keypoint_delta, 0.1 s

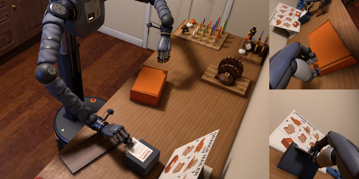R 33 1036 746, 69 50 -53, 39 -87 -31, 0, tips 15 39 124, 24 52 126, 7 53 124, -9 40 63, -21 39 57. L 206 966 1305, 5 100 -5, 19 4 98, 19, tips 15 -30 124, 21 -64 125, 4 -64 125, -12 -64 121, -27 -67 110. Base. Camera 1118, 4 68 73, 100 -6 0

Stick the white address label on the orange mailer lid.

R500494500498504501502497498t501511496i498491497m500496498r500500498l501501498 L500500500501500504499500495t500500500i500500500m500500500r500500500l500500500 B500500500
